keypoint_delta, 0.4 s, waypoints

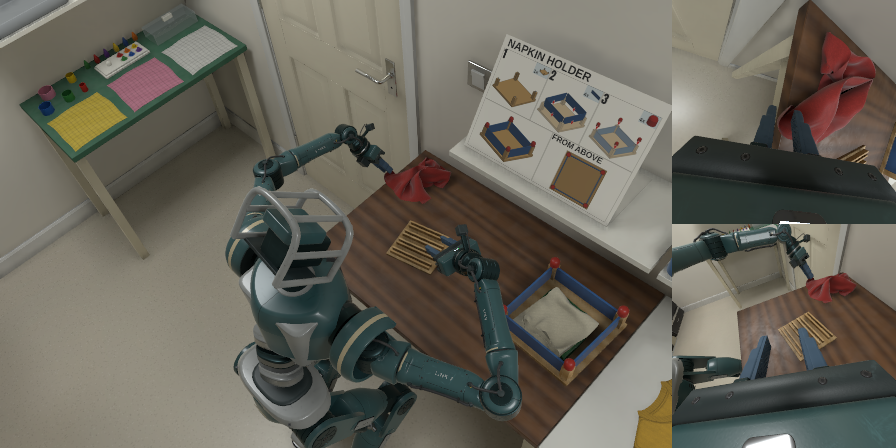R 79 1371 975, -46 47 75, 85 -1 53, 40. L -50 1579 1464, 57 82 -7, 60 -47 -65, 22. Base. Camera 2369, -11 78 61, 99 14 0

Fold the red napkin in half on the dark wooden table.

R500500500496499498504499503 L505519499501499500501499500 B500500500
